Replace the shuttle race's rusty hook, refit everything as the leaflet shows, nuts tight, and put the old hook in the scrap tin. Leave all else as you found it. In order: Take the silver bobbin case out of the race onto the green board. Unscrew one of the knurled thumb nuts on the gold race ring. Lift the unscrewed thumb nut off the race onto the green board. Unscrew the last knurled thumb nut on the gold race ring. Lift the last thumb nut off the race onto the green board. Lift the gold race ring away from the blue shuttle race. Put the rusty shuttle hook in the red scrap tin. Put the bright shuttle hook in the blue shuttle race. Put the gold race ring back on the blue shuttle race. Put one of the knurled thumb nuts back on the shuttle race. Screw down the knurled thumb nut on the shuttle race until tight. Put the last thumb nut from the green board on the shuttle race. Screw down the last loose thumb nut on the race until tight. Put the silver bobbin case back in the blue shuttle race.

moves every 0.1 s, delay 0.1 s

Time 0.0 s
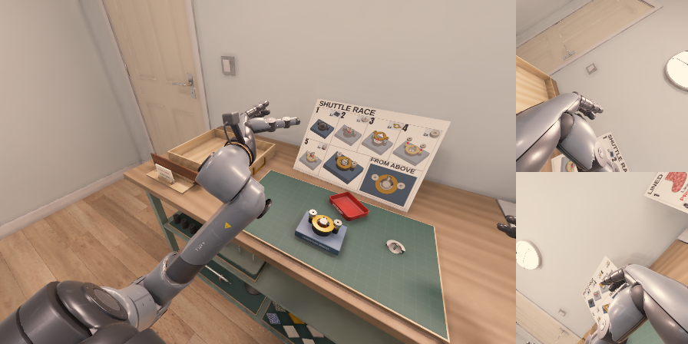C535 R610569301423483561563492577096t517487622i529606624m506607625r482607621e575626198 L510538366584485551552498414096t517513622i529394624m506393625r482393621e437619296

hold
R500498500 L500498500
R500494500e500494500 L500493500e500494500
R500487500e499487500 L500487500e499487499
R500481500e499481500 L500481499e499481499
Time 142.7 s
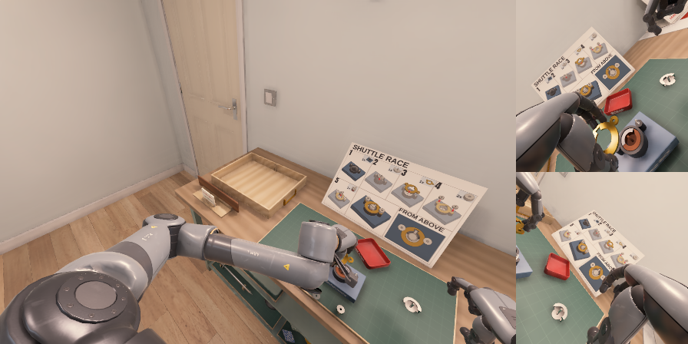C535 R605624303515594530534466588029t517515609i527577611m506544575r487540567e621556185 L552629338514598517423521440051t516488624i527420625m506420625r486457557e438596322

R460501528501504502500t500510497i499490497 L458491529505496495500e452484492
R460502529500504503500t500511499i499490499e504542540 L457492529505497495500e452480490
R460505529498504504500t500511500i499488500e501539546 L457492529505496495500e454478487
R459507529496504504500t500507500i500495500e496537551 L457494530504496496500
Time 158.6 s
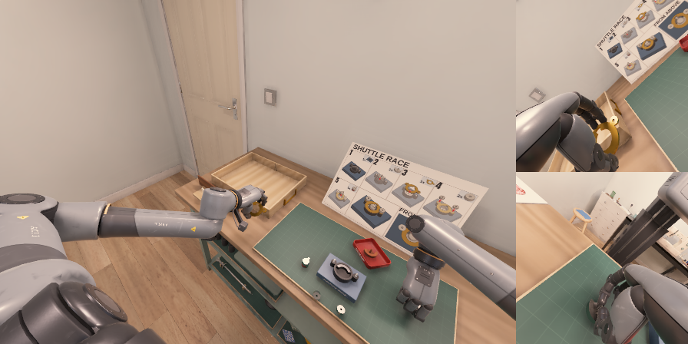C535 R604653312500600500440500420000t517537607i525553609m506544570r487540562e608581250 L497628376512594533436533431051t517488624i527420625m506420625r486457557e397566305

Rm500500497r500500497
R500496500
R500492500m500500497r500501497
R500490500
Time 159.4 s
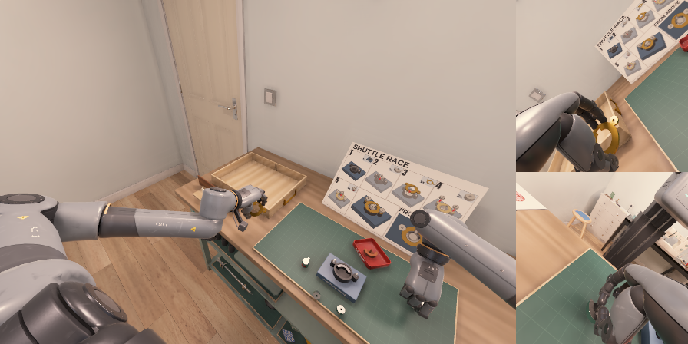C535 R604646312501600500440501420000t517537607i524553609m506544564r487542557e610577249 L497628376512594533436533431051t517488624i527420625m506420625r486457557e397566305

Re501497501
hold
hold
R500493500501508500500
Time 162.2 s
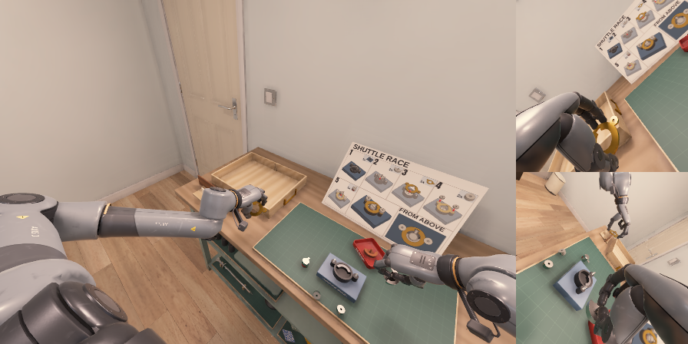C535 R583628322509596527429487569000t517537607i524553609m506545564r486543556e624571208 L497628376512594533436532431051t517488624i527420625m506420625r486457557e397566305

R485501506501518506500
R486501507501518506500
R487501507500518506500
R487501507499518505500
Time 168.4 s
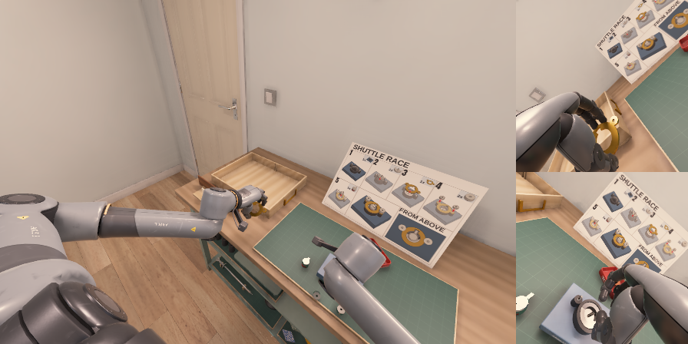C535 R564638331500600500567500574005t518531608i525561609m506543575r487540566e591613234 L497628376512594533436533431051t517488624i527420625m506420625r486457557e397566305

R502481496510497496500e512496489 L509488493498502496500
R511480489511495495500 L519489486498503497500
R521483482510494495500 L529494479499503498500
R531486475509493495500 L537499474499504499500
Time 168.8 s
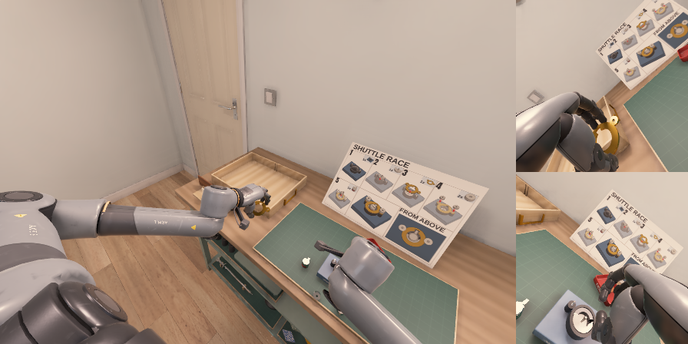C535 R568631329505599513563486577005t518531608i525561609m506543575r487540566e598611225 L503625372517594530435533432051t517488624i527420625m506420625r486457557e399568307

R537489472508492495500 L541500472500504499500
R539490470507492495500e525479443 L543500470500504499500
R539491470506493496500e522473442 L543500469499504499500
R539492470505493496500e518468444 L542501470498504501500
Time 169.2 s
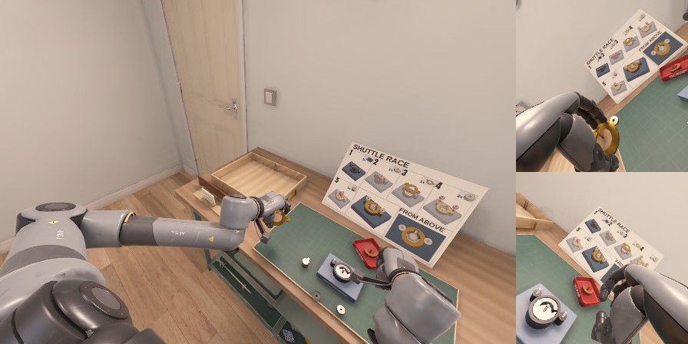C535 R586625316511596527551471581005t518531608i525561609m506543575r487540566e608603202 L522625358521594528431534436051t517488624i527420625m506420625r486457557e407581312

R539495471503493495500e514463446 L542503470498504502500
R540497471501493495500 L543505470497504503500
R541498471499493495500 L543507471496504504500e543521515
R539500471498493496500 L543508471496504505500e546518515
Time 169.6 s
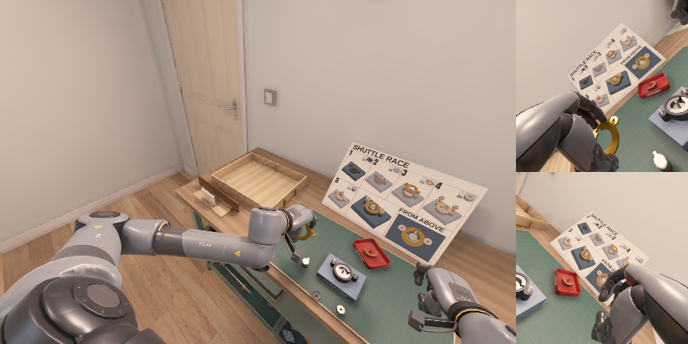C535 R604624304515594531540466585005t518531608i525561609m506543575r487540566e613585181 L541627346518596523426528438051t517488624i527420625m506420625r486457557e423591319

R537500473498493496500 L543508472496503505500e548515512
R533501476498494496500 L541509472495503506500
R527503481497495496500 L538510473495504506500
R517508487497497496500 L532513478494504506500
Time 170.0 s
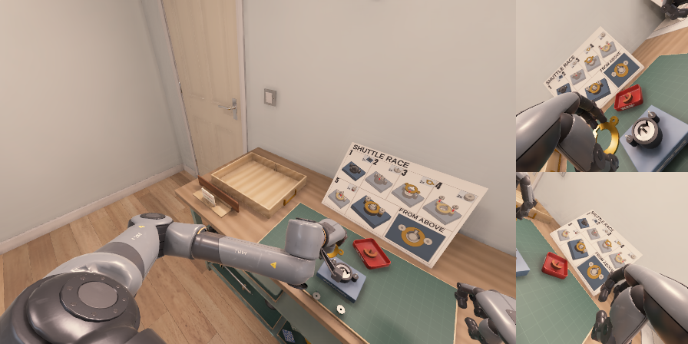C535 R617624294518594529531466589005t518531608i525561609m506543575r487540566e613567170 L556631335511598516422519440051t517488624i527420625m506420625r486457557e444597323

R509511493497498496500 L524516485493503507500
R504508498498499497500 L513517493493502507500
R501503500 L504515499493501506500
L500509501496500504500
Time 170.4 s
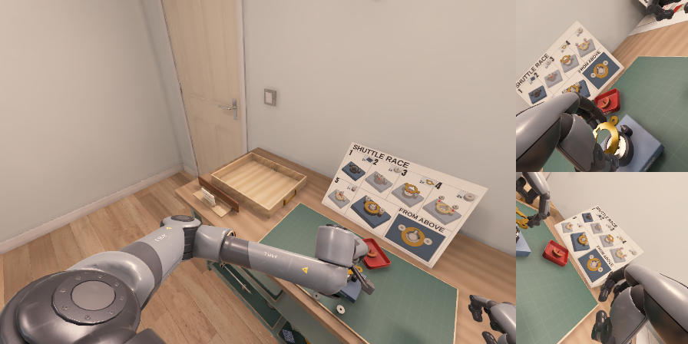C535 R621628292521594527526468591005t518531608i525561609m506543575r487540566e613567170 L565638329501600506418504442051t517488624i527420625m506420625r486457557e454598323

hold
hold
hold
L499502500
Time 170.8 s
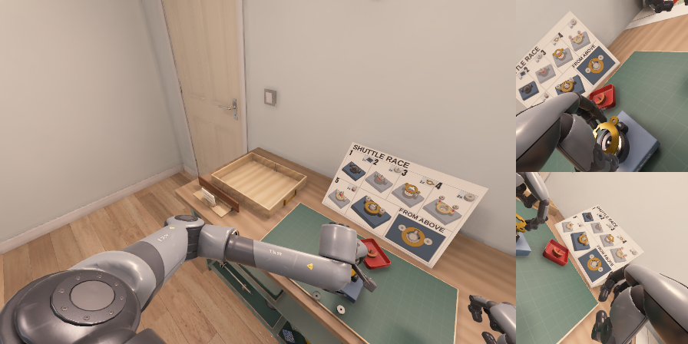C535 R621628292522594527526468591005t518531608i525561609m506543575r487540566e613567170 L565639329499600504418501442051t517488624i527420625m506420625r486457557e455598323

L499504500499499499500
L499505500
L500504500500499500500
L500504500
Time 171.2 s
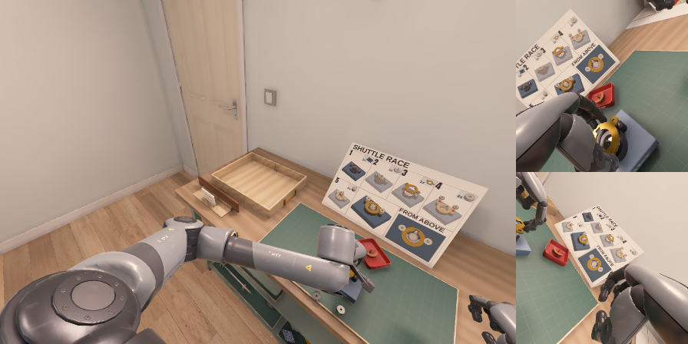C535 R621628292522594527526468591005t518531608i525561609m506543575r487540566e613567170 L565641329499600503419501441051t517488624i527420625m506420625r486457557e454599322

L500504500
L500505500
L500505500
L500505500e500499501
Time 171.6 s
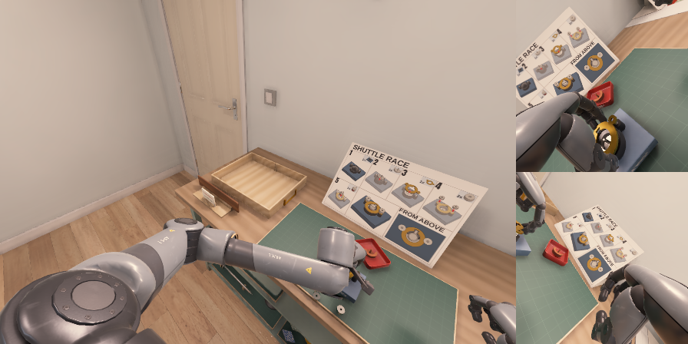C535 R621628292522594527526468591005t518531608i525561609m506543575r487540566e613567170 L564643329499600503419501441051t517488624i527421625m506420625r486457557e454600322

L500504500
hold
hold
hold
Rt499498504i500505506m500500504
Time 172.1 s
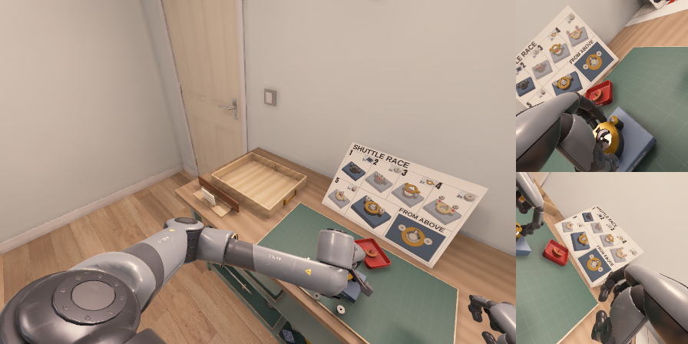C535 R621627292522594527526468591005t518531608i525561609m506543575r487540566e613567170 L564644329499600503419501441051t517488624i527421625m506420625r486457557e454599322

Rt499486512i501518514m500506522
Rt499469515i503535515m500529543
Rt500463510i503535508m500552543
Rt501470502i503526500m500553526
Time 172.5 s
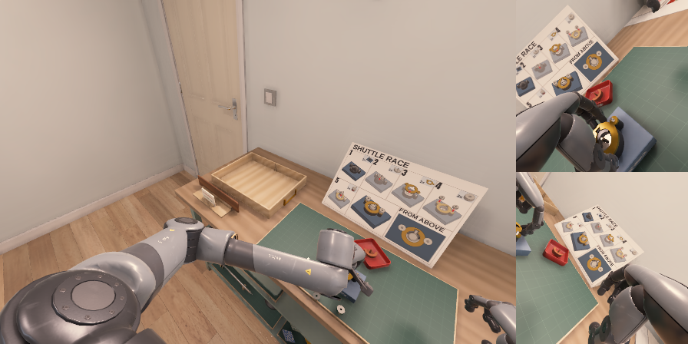C535 R621627292522594527526468591075t516498624i528598625m506579622r487540566e613567170 L564644329499600503419501441051t517488624i527421625m506420625r486457557e454599322

Rm500538507
Rt500493499m500518500
hold
Rm500503500
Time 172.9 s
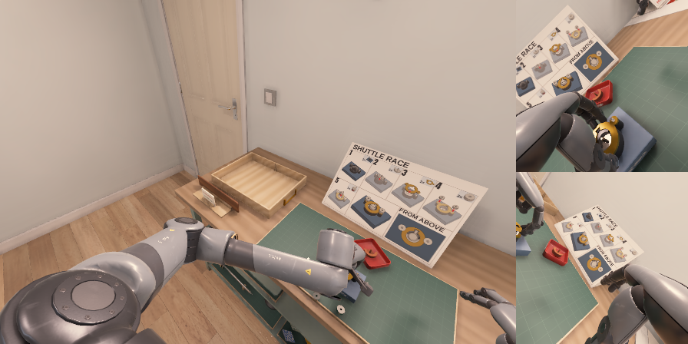C535 R621627292522594527526468591096t517487622i529606623m506606625r487540566e613567170 L564644329499600503419501441051t517488624i527421625m506420625r486457557e454599322

hold
Rt500512502i500495501m500494500 Lt500495500i500502500m500504499
Rt500518502i499490501m500488500 L500500500500499500500t500501500i500501500m500501500
Rt500516501i499487501m500488500 L500500500500498500500i500499500m500499500
Rt500511500i499488500m500488500 Lt500501500i500498500m500498500
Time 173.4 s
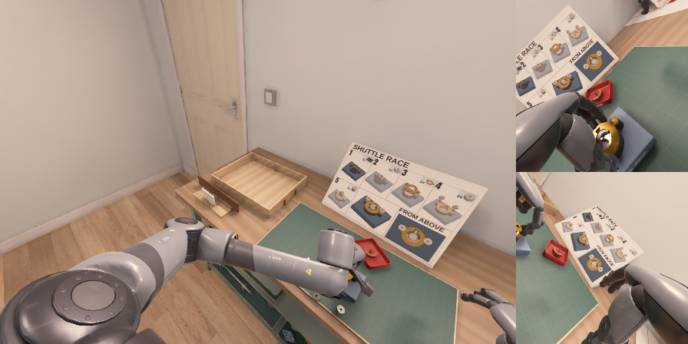C535 R621627292522594527526468591074t517504624i528594625m506595625r487540566e613567170 L564644329499600503420501440054t517490624i527420625m506419625r486457557e454600322

R497496501500498501500t500511500i499488500m500488500 L500497500t500501500i500497500m500497500
R493490503499495503500t500514500i499489500m500488500 L500492500t500502500i500497500m500497500
R483489506498492503500t500515500i499488500m500488500 L500484500502500498500t500507500i501492500m500493500r500501504
R471492511498489502500t500511500i499488500m500488500 L499479500505499495500t500505500r500502506
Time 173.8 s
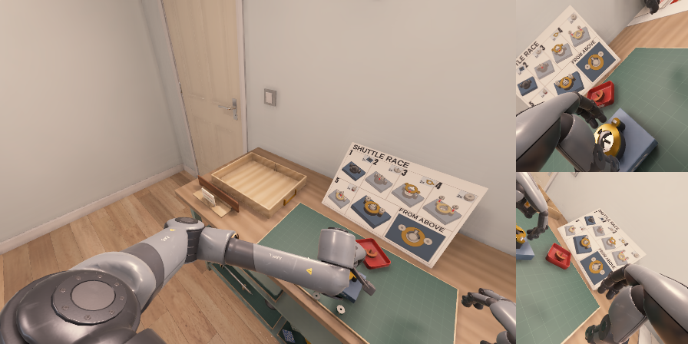C535 R617625293517595527521470593048t517517624i527581625m506582625r487540566e614562171 L565640329500600504420503440061t516492624i527416625m506415625r487458557e454599323

R461496514498488501500t500502500i499489500m500488500 L491477504507498493500r500502507
R454498517498487500500t500502500i499495500m500495500 L480477511508498491500r500501505
R450499518498486499500t500498500i500499500 L469480519507497491500r500500504e459492499
R448500519498485499500t500504499i500498499m500499499 L460485526506497492500e451488497
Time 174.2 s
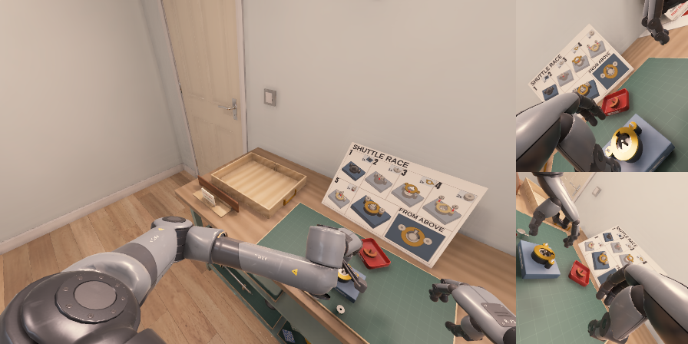C535 R595624301512596526500474596035t517521624i526572625m506573625r487540566e618567179 L555630335513598516424521438068t516496624i527411625m506411625r487460565e443597322

R449501519497485500500t500502500i500498500m500497500 L455489529506497493500e447486492
R450503519496485500500t500503500i500498500m500498500 L454491530505496494500r500500501e447484488
R450504519496485499500t500506499i500497500m500497500r500501498 L454491530504496495500e450480486
R450507519495485499500t500499500i500499500m500499500r500500501 L454493530504497496500e453475485
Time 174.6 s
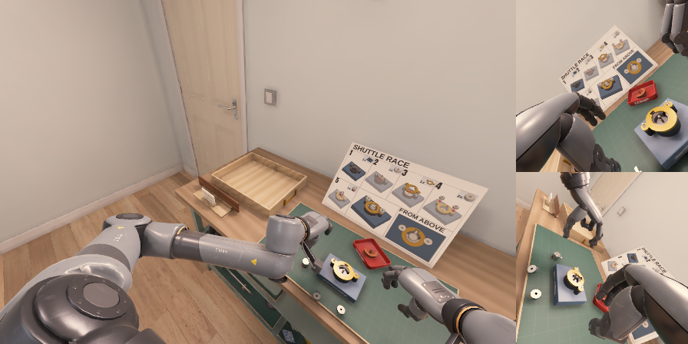C535 R573625309508597522478480595027t517526623i526569625m506570624r487540565e620578194 L536625348520595524430532436069t516496624i527411625m506411625r487460567e420590317

R451508519494486499500t500499500i500501500r500500501 L454495530503497497500e458471485
R450508520494486500500m500501500 L454498531502496499500
R451510519493485500500t500499500i500501500 L455499531501496500500
R453514518493485501500 L456500531501496501500
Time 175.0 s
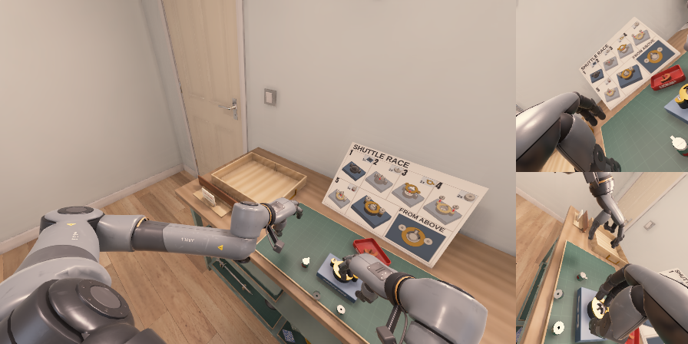C535 R554629315505599515459489591030t517524623i526570625m506570624r487540567e618587215 L519624360521594528433534434069t516496624i527411625m506411625r487460567e404578311

R463520515492485501500 L459501528501496502500
R477527510492487502500 L463502525501496502500
R490528506493489503500 L473505518501497502500
R497525502494492503500 L484510511502497503500
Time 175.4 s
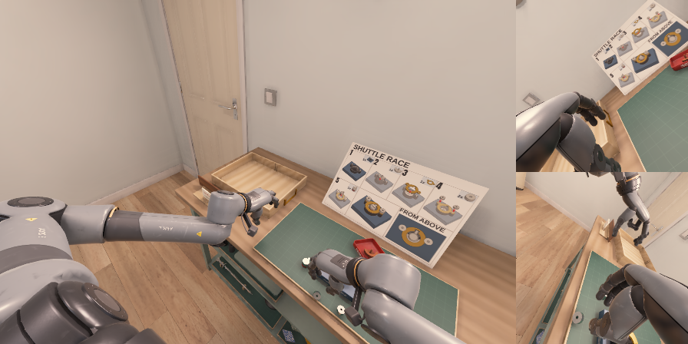C535 R542640320502600503442498581030t517524623i526570625m506570624r487540567e614590229 L503626370517594530436533431069t516496624i527411625m506411625r487460567e398568306

R501517500496496502500e500497506 L493509505502498503500
L498506501501499502500
R501501500500500500500 L500501500
hold
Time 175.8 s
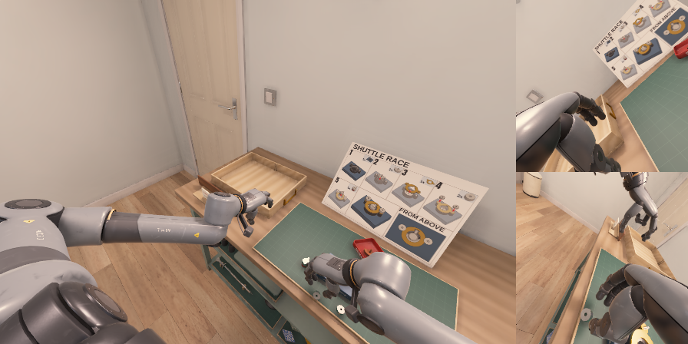C535 R542644320500600500439500579030t517524623i526570625m506570624r487540567e614589231 L501628371514594532436533430069t516496624i527411625m506411625r487460567e398570305

hold
R500500500e496509496
R499500500e488524491
Re481534488
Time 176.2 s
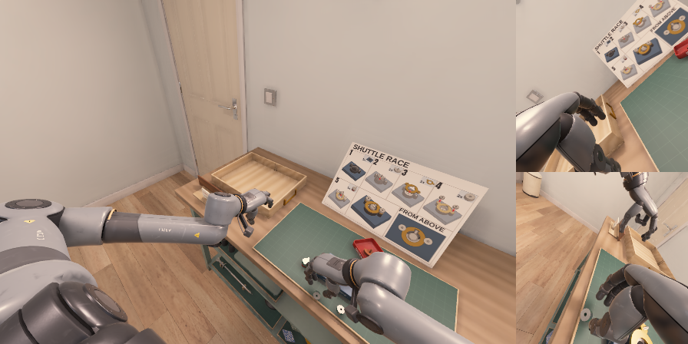C535 R542644320500600500439500579030t517524623i526570625m506570624r487540567e612594229 L501628371514594532436533430069t516496624i527411625m506411625r487460567e398570305

R499500500e477537487
Re473537488
R499500501501499499500e469536489
Re465534490
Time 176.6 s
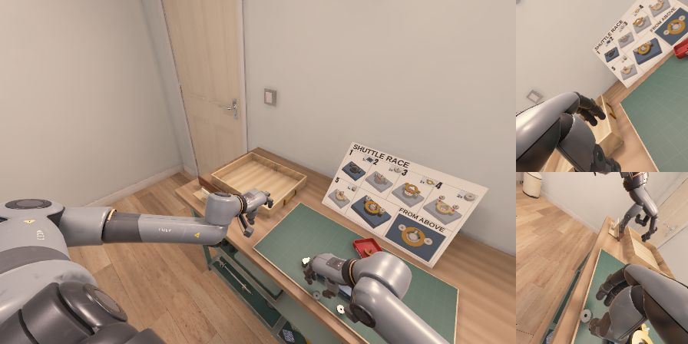C535 R542644320500600500438500579030t517524623i526570625m506570624r487540567e600609223 L501628371514594532436533430069t516496624i527411625m506411625r487460567e398570306

R499499500e462531491
Re465525494
R500500500
hold
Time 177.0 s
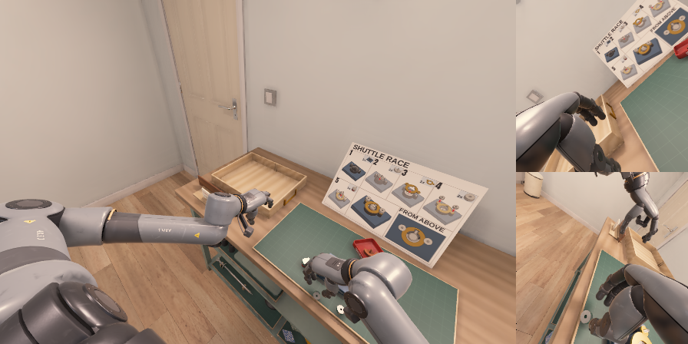C535 R542644320500600500439500579030t517524623i526570625m506570624r487540567e588619220 L501628371514594532436533430069t516496624i527411625m506411625r487460567e398570306

hold
hold
hold
R498507494500501500500
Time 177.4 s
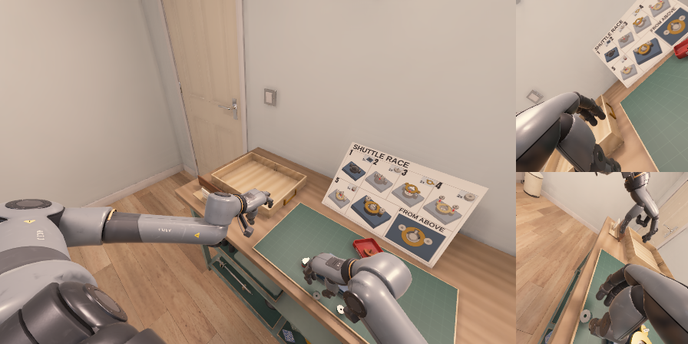C535 R542644320500600500439500579030t517524623i526570625m506570624r487540567e588619221 L501628371514594532436533430069t516496624i527411625m506411625r487460567e398570306

R497515489500502500500
R498518491
R499515496t500502500i500497500m500498500
R500509499t500505500i500495500m500495500
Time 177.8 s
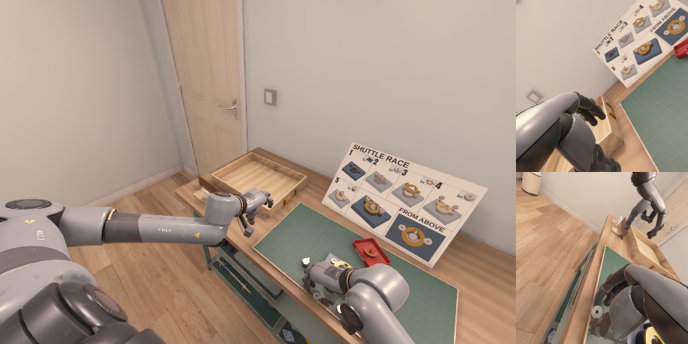C535 R541651317500600500440500580030t517524623i526570625m506570624r487540567e587621216 L501628371514594532436533430069t516496624i527411625m506411625r487460567e398570306

R500503500500499500500
Rt500504500i500495500m500495500
R500500500500499500500t500503500i500495500m500495500
Rt500503500
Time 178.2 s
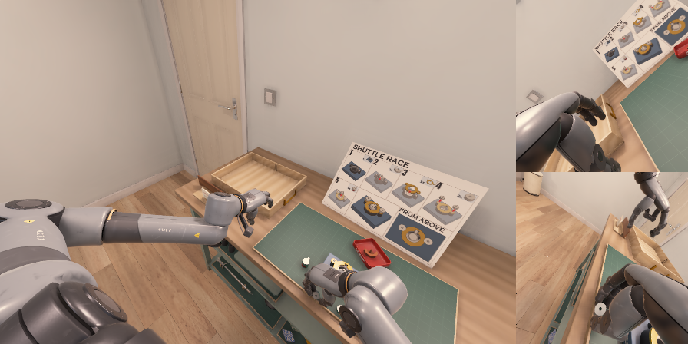C535 R541652317500600500439500579017t517529623i525563625m506563625r487540567e587621216 L501628371514594532436533430069t516496624i527411625m506411625r487460567e398570306

Rt500505499i500497499m500497499
Rt502521492i499491496m500491495r500500498
Rt504534485i499484494m500484492r500500497
R500499500t504530487i499486495m500485493
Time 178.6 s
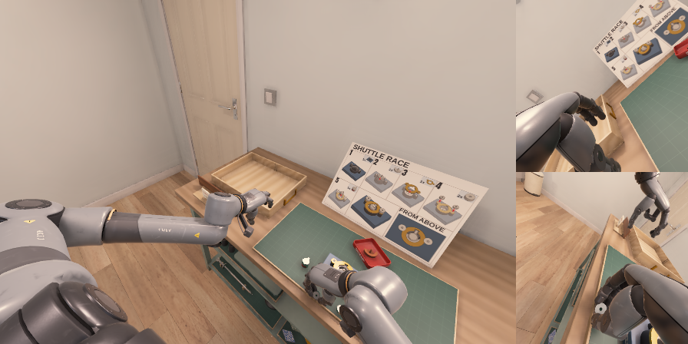C535 R541652317500600500439500579011t517534622i525560624m506562624r487540565e587621216 L501628371514594532436533430069t516496624i527411625m506411625r487460567e398570306

R500496500i499485494m500484493r500500497
R500491500t503526489i499484494r500500497
R500485500501497500500t503524490i499485495m500486494
R500480500502494500500t502521492i499487496m500488495r500500497e504497503
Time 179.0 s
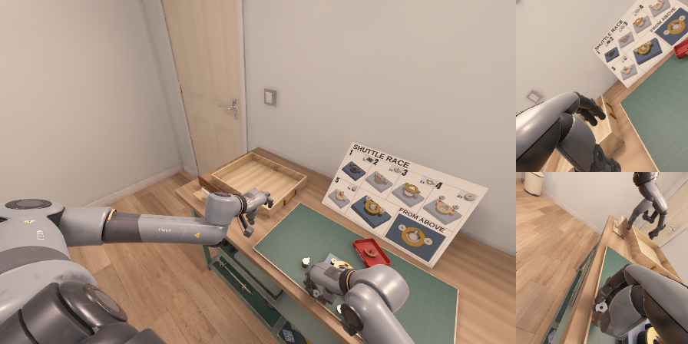C535 R541648317500600501438500578011t517534622i525560624m506562624r487540562e588620217 L501628371514594532436533430069t516496624i527411625m506411625r487460567e398570306

R501473500504491500500t502518494i499490497m500490496
R501467501505489500500t501515495i499492497m500492497r500500497
R505467505507488499500t501512496i500494497m500493497r500501498
R511471511508487499500t501509497i500495498m500494498r500501498
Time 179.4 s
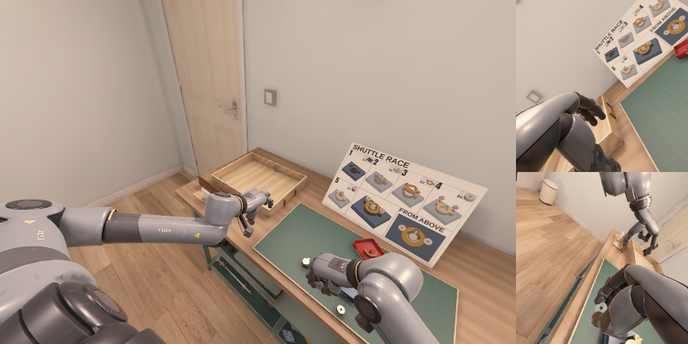C535 R543634319500599510425493565012t517533623i525561624m506562624r487541558e592617220 L501628371514594532436533430069t516496624i527411625m506411625r487460567e398570306

R518480520508486499500
R524490527507486498500t501514496i499492498m500492497r500501499
R528498532502486498500t501518494i499490497m500490495
R529503533496487498500t502519493i499489496m500489495r500501499
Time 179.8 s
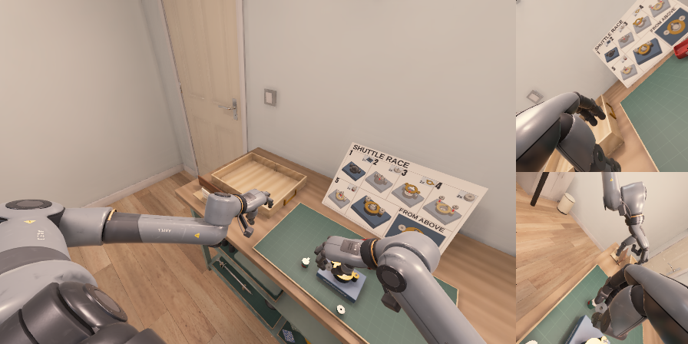C535 R551630329500599517414491549012t517533623i525560624m506562624r487542557e597610229 L501628371514594532436533430069t516496624i527411625m506411625r487460567e398570306

R524507529492488498500t502519493m500489495r500501499
R518511522490489499500t502518494i499490497
R510514512490492500500m500490496
R504513504492495500500
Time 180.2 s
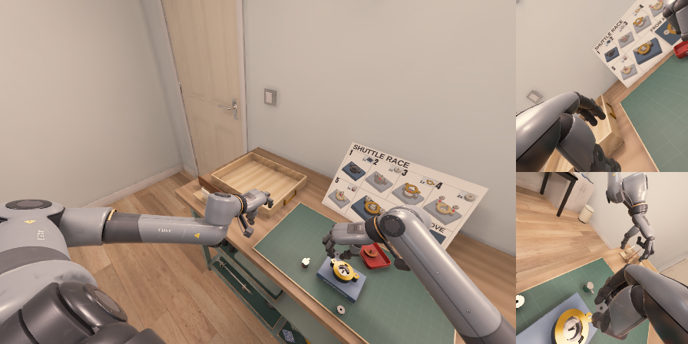C535 R559635338499600502406499534011t517533623i525560624m506561624r486543556e597602244 L501629371514594532436533430069t516496624i527411625m506411625r487460567e398570305

R501508500t501516495i499491497m500491496
Rt501515496i499492498m500492497
Rt501513496i499493498m500493497
R500500500t501512497i500494498
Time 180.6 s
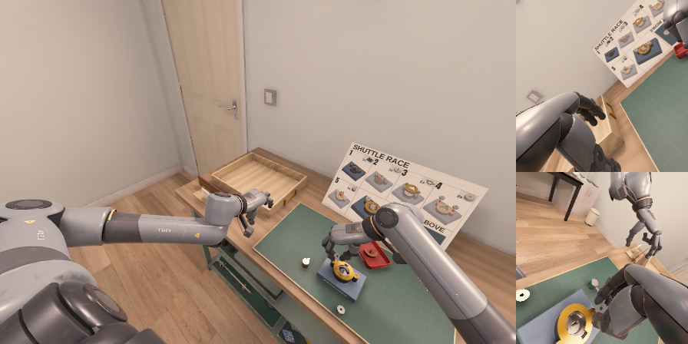C535 R559637338500600500406500533012t517533623i525560625m506562624r486543556e597601246 L501628371514594532436533430069t516496624i527411625m506411625r487460567e398570306

Rt501509497i500496498m500495498
R499501500t501507498
R499502499t501506498i500497499m500496499
R499503499t501509498i500496499m500495498
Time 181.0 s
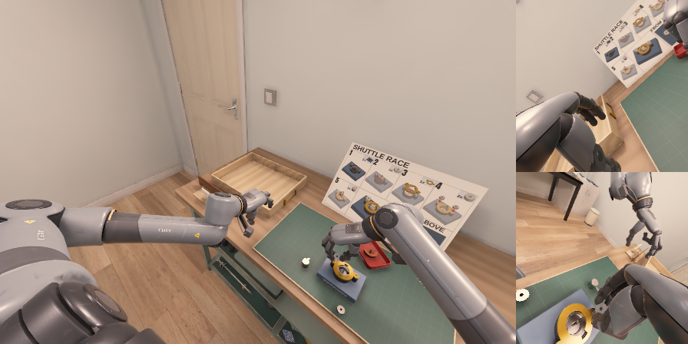C535 R558637338500600500406500533013t517532623i525560624m506562624r486543556e596602245 L501628371514594532436533430069t516496624i527411625m506411625r487460567e398570305

R499503499500499500500t501514496i500494498m500493497
R499503500i499493498m500492497
R500504500
R500504500
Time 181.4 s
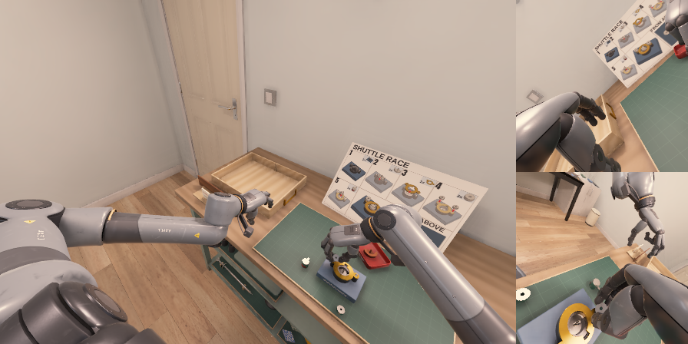C535 R558639338500600500405500533012t517533623i525560624m506561624r486543556e596602246 L501628371514594532436533430069t516496624i527411625m506411625r487460567e398570305

R500504499t501512496m500493497
Rt501511497i500494499
Rt501510498i500495499m500495498
hold
